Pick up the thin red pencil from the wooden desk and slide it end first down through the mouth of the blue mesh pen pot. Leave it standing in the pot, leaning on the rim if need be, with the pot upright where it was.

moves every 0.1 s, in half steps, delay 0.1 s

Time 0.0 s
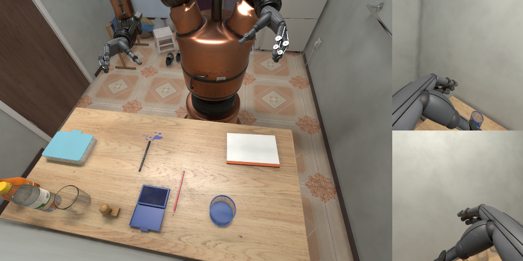C555 R444584368550528418427464442081t513490603i518589604m503590605r489590602e435513448 L538568355438546436431506572080t513510603i518411604m503411605r489410602e584498446

hold
Lm500501500
Li498500500m500516499r500509501
Li496500500m500537488r500536496
Li496500500m501547468r502554473
Li497500500m502536463r502544457
Lm501516473r502521462
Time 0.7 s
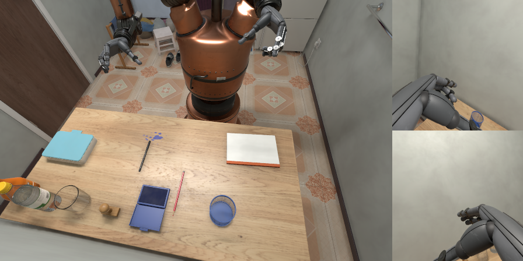C555 R444584368550528418427464442081t513490603i518589604m503590605r489590602e435513448 L538568355438546436431506572065t513510603i514411604m504455585r490457588e584498446

Lm501504488r501504480
Lm500501494r501501493
Lm500500496r500500496
R500504500 L500504500m500500497r500499497
R500512500e500514500 L500512500e500514500
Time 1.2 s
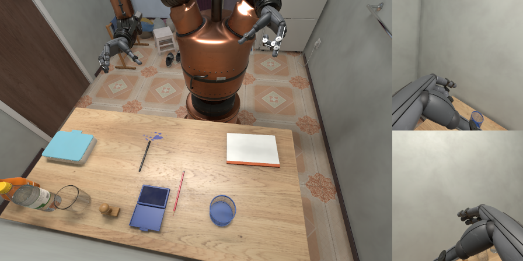C555 R444584368550528418427464442081t513490603i518589604m503590605r489590602e435513448 L538568355438546436431506572061t513511603i513411604m505463563r492467557e584498446

R500526500e501526502 L500526500e503528503
R501536502e501538502 L500538500e503540501
R501546502e499544496 L500546500e496542495
R500552500e496550491 L500552500e491542493
R499548498e498546494 L500546500e495540498
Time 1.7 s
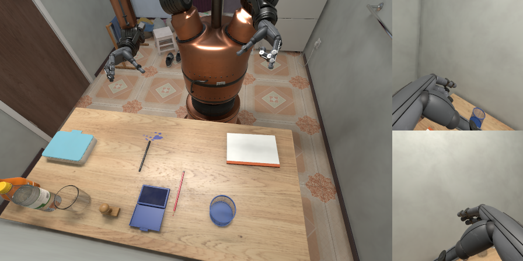C555 R444594368550528418427464442081t513490603i518589604m503590605r489590602e435521447 L538578355438546436431507572061t513511603i513411604m505463563r492466556e583506445

R500540500e500542500 L501540502e500540500
R501538502e500540500 L501540502e500540500
R501540502e500540500 L501540502e500540500
R500540500e500540500 L500540500e500540500
R500538500e500540500 L500540500e500540500
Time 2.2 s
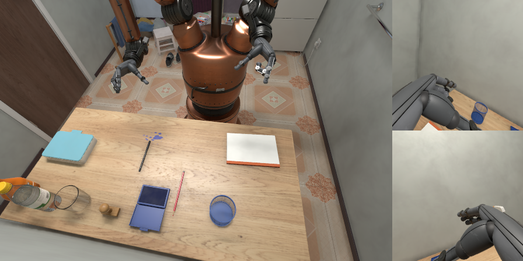C555 R444606368550528418427464442081t513490603i518589604m503590605r489590602e434533446 L538589355438546436431507572061t513511603i513411604m505463563r492466556e583517445

R500536500e501538502 L500538500e503540501
R500538500e501540502 L500538500e503540501
R500540500e500540500 L500538500e501540502
R500540500e500540500 L500538500e501540502
R500534500e501538504 L500534500e504540505
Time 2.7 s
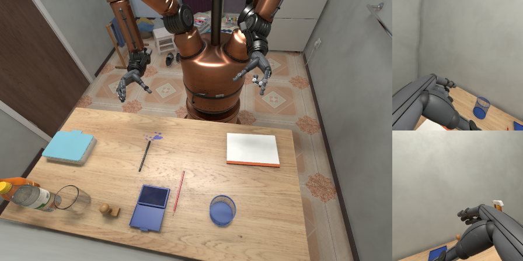C555 R444617368550528418427464442081t513490603i518589604m503590605r489590602e434544446 L538600355438546436431506572061t513511603i513411604m505463563r492466556e583528445

R500526500e505530513 L500526500e510540509
R501514502e504516509 L501514502e509524507
hold
hold
hold
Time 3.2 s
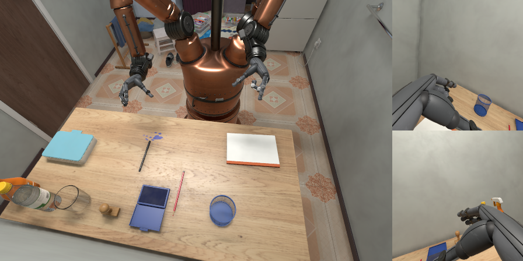C555 R444621368550528418427464442081t513490603i518589604m503590605r489590602e435550448 L538605355438546436431506572061t513511603i513411604m505463563r492466556e584536447

hold
L497502499t500499500i500501500
L486514490502498499500t500492501i499509500
L472526483505494496500t500488496i500513494
L458540473509492495500t500485490i500515488
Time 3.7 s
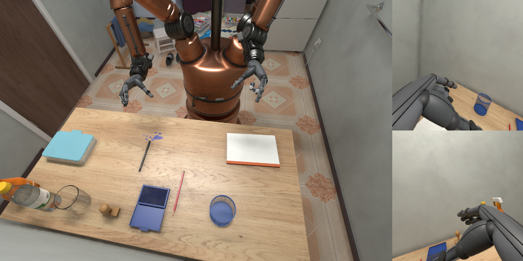C555 R444622368550528418427464442081t513490603i518589604m503590605r489590602e435550448 L536607354439547436430506571053t513506604i513417604m505463563r492466556e582536444

L447548467509492496500t500487487i501511488
L438554461511490496500t500489490i500510493
L433556459511488494500t501489495i501510498
L429556458511488494500t501490498i501509499
L429556458511490494500t501495499
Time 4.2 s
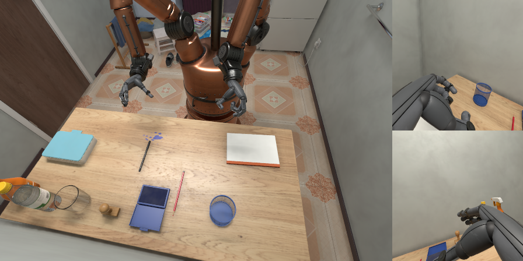C555 R444622368550528418427464442081t513490603i518589604m503590605r489590602e435550448 L520622344447556436424503565023t513486591i513437592m505463563r492466556e557539430

L431554459511490494500
L431554459511490494500
L429554458512490493500
L431556458512490493500
L433556457511488494500t500499500
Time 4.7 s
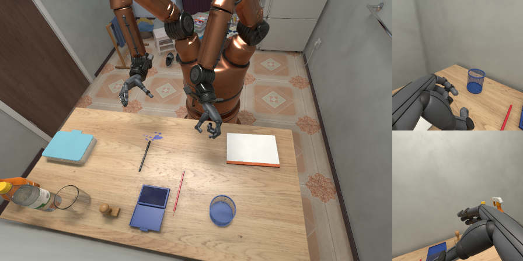C555 R444622368550528418427464442081t513490603i518589604m503590605r489590602e435550448 L500637332457566438418501557018t514482590i514441591m505463563r492466556e532552419

L434558456511488494500
L435562458512488493500t500499500
L438564459512486493500i500503500r500500499
L445566461514486493500t500495499i501507498m500500498r500500498
L452566464515488494500t500499500i500499500m500501500r500500499
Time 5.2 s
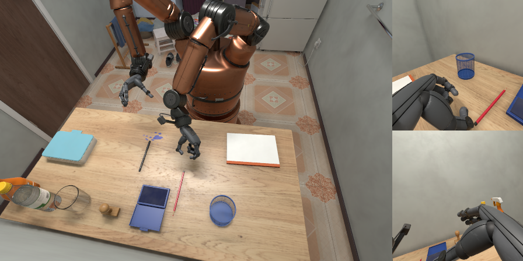C555 R444622368550528418427464442081t513490603i518589604m503590605r489590602e435550448 L483655321469575442412500547015t514481590i514442591m505463562r492466555e517574408

L468560471513488495500i500498500m500500501r500500501
L480552480511488494500i499496501m500500501r500500501
L491538488509492495500
L499526492506494498500
L500512496
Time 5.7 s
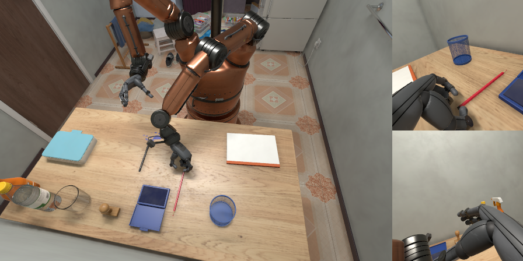C555 R444622368550528418427464442081t513490603i518589604m503590605r489590602e435550448 L477670315479583449407500537015t514480590i514441591m505463563r492466555e512601400

hold
hold
hold
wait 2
L500496500
hold
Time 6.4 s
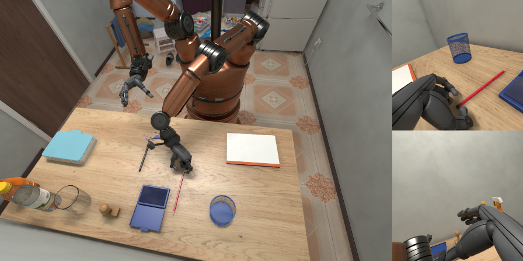C555 R444622368550528418427464442081t513490603i518589604m503590605r489590602e435550448 L477671315480583449407500537015t514480590i514441591m505463562r492466555e512604400

hold
hold
L500502500t500499500i500501500
L497506499500504500500t500496499i500504499m500500499r500500499
L499508496t500499500i500501500m500500499r500501500
L500508496500504500500t500497499i500503499r500500499
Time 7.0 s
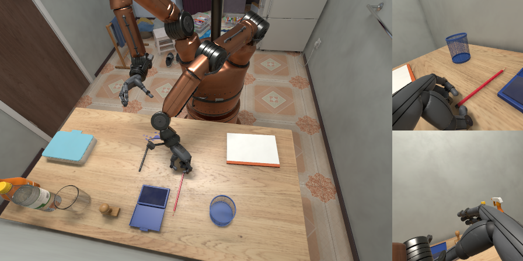C555 R444622368550528418427464442081t513490603i518589604m503590605r489590602e435550448 L477671315479583449408500538012t514478590i514443591m505463562r492466555e512605400

L500508496t500501500i500501500m500500501r500500501
L503508497500502500500t500498499i500503499m500500499r500500499
L503510497500502500500t500499501i500501501m500500501r500500501
L505510496t500499500i500501500m500499500r500499500
L506508498t500501501i500499501m500500501r500500501
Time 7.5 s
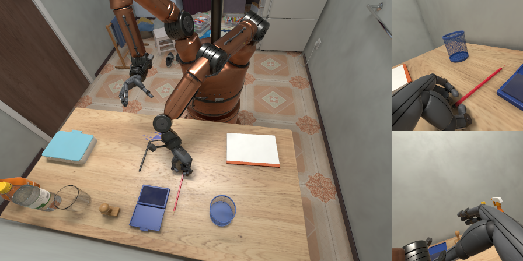C555 R444622368550528418427464442081t513490603i518589604m503590605r489590602e435550448 L477674313478583449408500540009t514476590i515445591m505464562r492466555e512606399

L506508498t500500501
L507508495
L507508495
L505508496i500501500
L506508498
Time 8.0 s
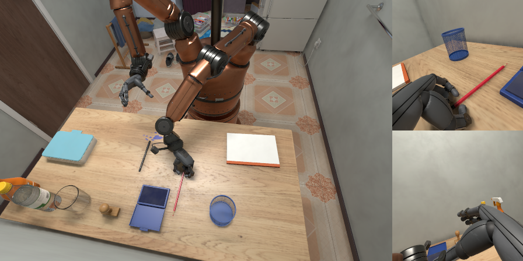C555 R444622368550528418427464442081t513490603i518589604m503590605r489590602e435550448 L479677312478583449408500540010t514477591i515444592m505464562r492466556e513608399

L506508498
L500498500
Lt499500500
hold
hold
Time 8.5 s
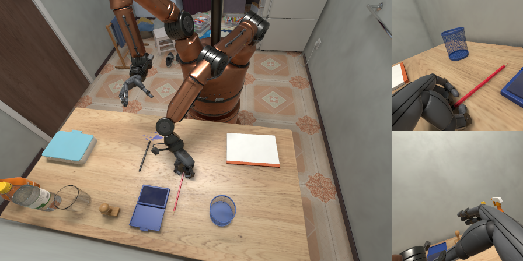C555 R444622368550528418427464442081t513490603i518589604m503590605r489590602e435550448 L479677312478583449408500540010t514477591i515445592m505464562r492466556e513609398

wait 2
L501502502t501498500i500501500
Lt500497499i500503499m500500499r500500499
L500502500t501495498i501505498m500500497r500500497
Lt500494497i501506497
Lt500495498i501505498m500500497
Lt500496499m500500497r500500498
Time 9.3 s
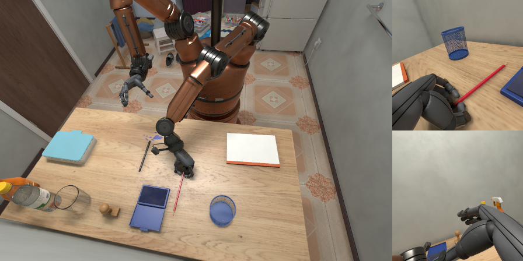C555 R444622368550528418427464442081t513490603i518589604m503590605r489590602e435550448 L479677312478583449408500540003t515472589i515449590m505464560r492466554e513609399

Lt500500501i500501501r500500498
Lt500498500i500502500m500500497r500500498
Lt500497500i500503500r500500498
Lt500496499i500504499m500500497r500500498
Lr500500498
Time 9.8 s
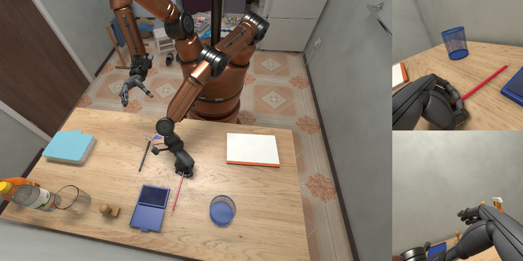C555 R444622368550528418427464442081t513490603i518589604m503590605r489590602e435550448 L479677312478583449408500540000t515469589i516453590m505464555r492466550e513609399

Lm500499498r500499498
Lt501496499i501504499
Lm500499499r500499499
Li501505498r500499499
Lt500495498
hold
Lt500494497r500499499
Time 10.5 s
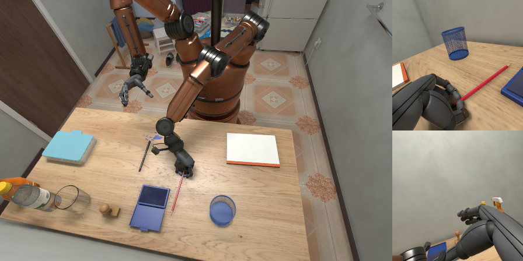C555 R444622368550528418427464442081t513490603i518589604m503590605r489590602e435550448 L479677312478583449408500540000t515469590i516453591m505462553r492465548e513609399

Li501505497
L500500500
L500492500501502497500t500496498i500504498
L500482500500504496500
L502468499501506491500t501497499
L503456497501510487500i501503499m500500501r500500501
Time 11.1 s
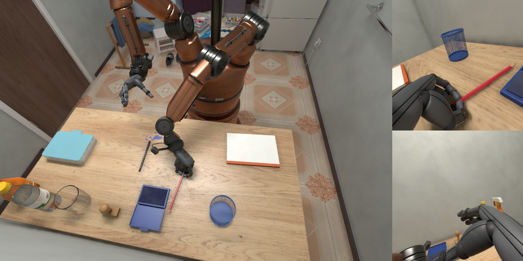C555 R444622368550528418427464442081t513490603i518589604m503590605r489590602e435550448 L479676312479584450409502541000t515468590i516453591m505462553r492464547e513608399

L503446497504516482500
L506438493504520477500t500497499r500501501
L510436492504522475500m500500501r500501501
L512436491503522473500t500498499
L513436489503522473500
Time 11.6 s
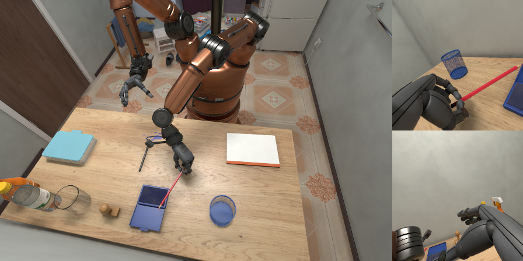C555 R444622368550528418427464442081t513490603i518589604m503590605r489590602e435550448 L481661311487588455418516555000t515468590i516453591m505462554r492464548e515597399

L516438485503524473500m500500501r500500501
L518440485505524473500
L520442484505522473500
L523444483503522473500
L525446482503522473500
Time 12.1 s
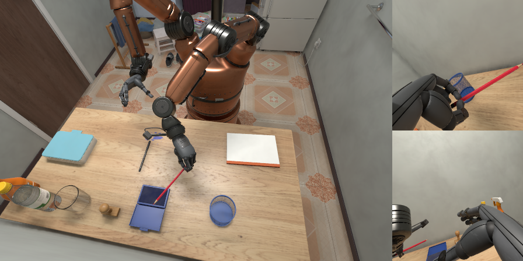C555 R444622368550528418427464442081t513490603i518589604m503590605r489590602e435550448 L485645307501591459439533572000t515468590i516453591m505462555r492465549e519586400

L525448482505522473500
L526448479505524473500e517470504
L526450479503524473500
L526454479503522473500
L530458478503522473500
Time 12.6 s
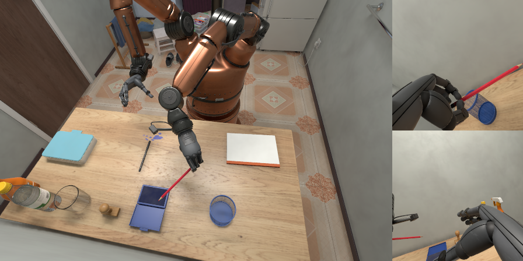C555 R444622368550528418427464442081t513490603i518589604m503590605r489590602e435550448 L493630302516590460467543584000t515468590i516453591m505462555r492465549e524578400

L531458475503524473500
L532460477505524473500
L532464477505522473500
L534468477503522473500
L534470477503524473500
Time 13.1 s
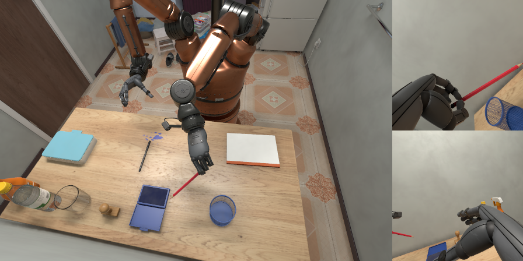C555 R444622368550528418427464442081t513490603i518589604m503590605r489590602e435550448 L502619295531585458498545589000t515468590i516453591m505462555r492465549e531573399

L534472477503524473500
L533476475503524473500
L533480475503524473500
L534482477505522473500
L534484477505522473500
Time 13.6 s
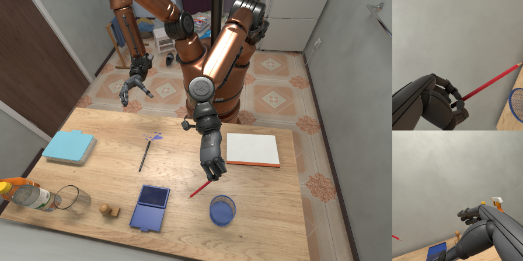C555 R444622368550528418427464442081t513490603i518589604m503590605r489590602e435550448 L512612288542577452529539587000t515468590i516453591m505462555r492465549e539570398

L534490477503524473500
L531494480504522475500
L529496481504520475500
L524498485501518480500
L517500489501514487500
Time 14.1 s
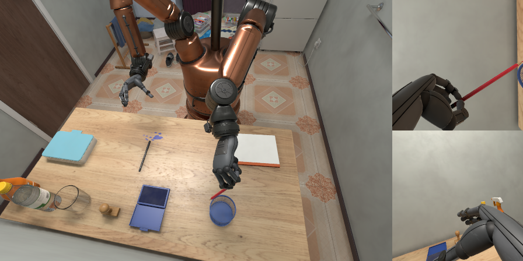C555 R444622368550528418427464442081t513490603i518589604m503590605r489590602e435550448 L521609282550567445555525580000t515468590i516453591m505462555r492465549e546571395

L509500495502506493500
hold
hold
hold
hold
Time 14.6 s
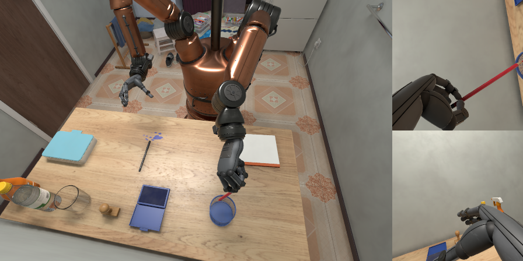C555 R444622368550528418427464442081t513490603i518589604m503590605r489590602e435550448 L523609280550564442561521576000t515468590i516453591m505462555r492465549e548571394

hold
L501500502
hold
hold
L500500500
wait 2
L508494493497498493500
L512494487493496488500
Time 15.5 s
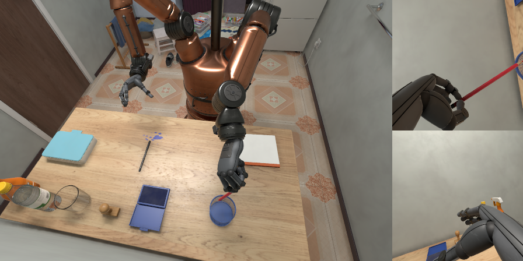C555 R444622368550528418427464442081t513490603i518589604m503590605r489590602e435550448 L523609280551564442561521577000t515468590i516453591m505462555r492465549e548571394

L507518491491496488500
L502548499492498490500
L499562503495498493500
L499564503499498496500
L499564503
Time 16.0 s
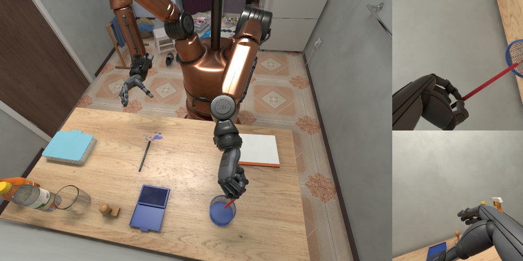C555 R444622368550528418427464442081t513490603i518589604m503590605r489590602e435550448 L525619278558555440560520577000t515468590i516453591m505462555r492465549e543575393

L500564504497500499500
L501558502
L501550502
L501540502
L501530502
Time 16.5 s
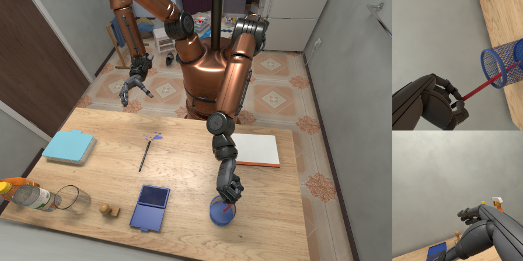C555 R444622368550528418427464442081t513490603i518589604m503590605r489590602e435550448 L525635279559554440560520577000t515468590i516453591m505462555r492465549e540581391

L500520500
L502510499
L500504500
hold
hold
Lt501499500i500501499
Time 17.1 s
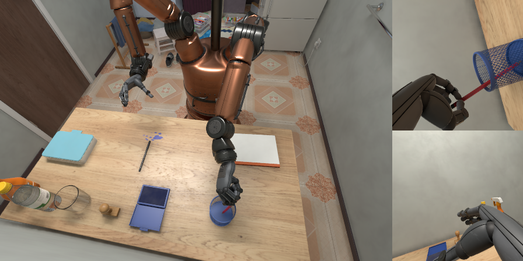C555 R444622368550528418427464442081t513490603i518589604m503590605r489590602e435550448 L525639279559554440560520577000t515468590i516453591m505462555r492465549e540584390

Lt501500500i500501500
Lt500502500i500498500
Lt500505500i500495500
Li500494500
Li499496500m500501503r500501503
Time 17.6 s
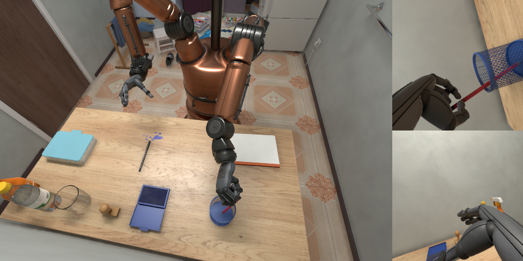C555 R444622368550528418427464442081t513490603i518589604m503590605r489590602e435550448 L524639279559554440560520577002t515471590i516450591m505462555r492465549e540584390

Lt500502500i499498500m500500505r500501504
Li499499500m500501506r500501504
L499496503t498512500i498489500r500501504
L496494506t498519505i498478506
L490486512t499520511i498473513m500500501
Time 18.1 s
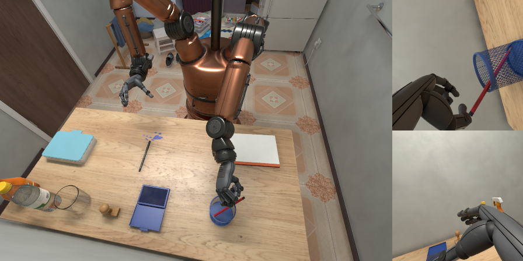C555 R444622368550528418427464442081t513490603i518589604m503590605r489590602e435550448 L524639279559554440560520577014t514479591i514442592m505464561r492466554e540584390

L482476520t499522513i499474511
L472460528t500520508
L465448537
L462436540i500499500
L465430537t499503499
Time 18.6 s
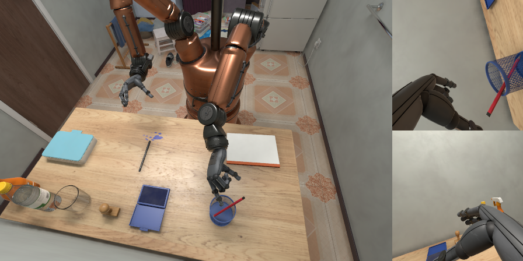C555 R444622368550528418427464442081t513490603i518589604m503590605r489590602e435550448 L517629286558554440561520577058t513509604i513411604m505464562r492466555e538576394

L470434533
L476444526
L485464516
L494484507
hold
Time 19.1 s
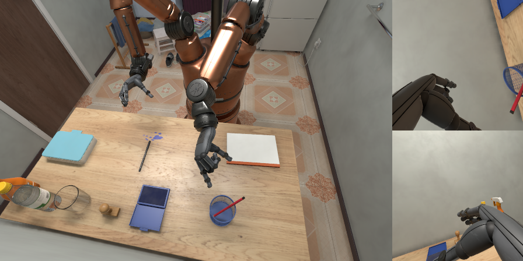C555 R444622368550528418427464442081t513490603i518589604m503590605r489590602e435550448 L511615293558554440561520577060t512511603i513411604m505464562r492466555e537566401

hold
hold
hold
hold
L500498500
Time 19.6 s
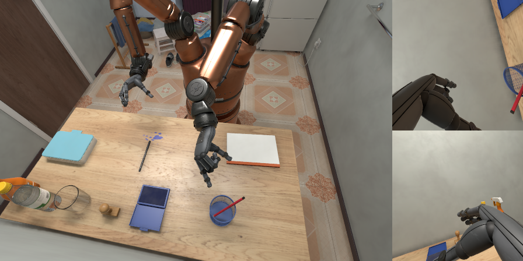C555 R444622368550528418427464442081t513490603i518589604m503590605r489590602e435550448 L511615293558554440561520577060t512511603i513411604m505464562r492466555e537566401

hold
hold
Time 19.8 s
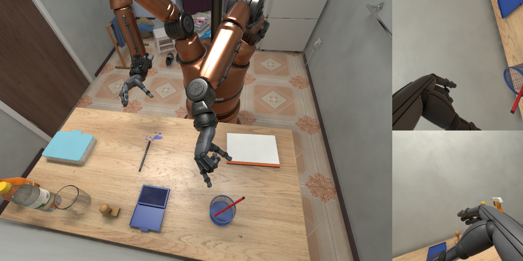C555 R444622368550528418427464442081t513490603i518589604m503590605r489590602e435550448 L511615293559554440560520577060t512511603i513411604m505464562r492466555e537566401

hold
hold
hold
hold
hold
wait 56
done
